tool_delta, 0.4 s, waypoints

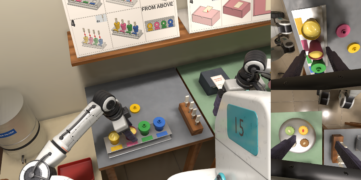R 355 762 543, 0 100 0, -100 0 -9, 128. L -56 848 506, 30 95 9, -31 1 95, 66. Base. Camera 932, -3 75 66, 100 5 0

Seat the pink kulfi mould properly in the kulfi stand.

R500500500 L500501505500500500500 B500500500
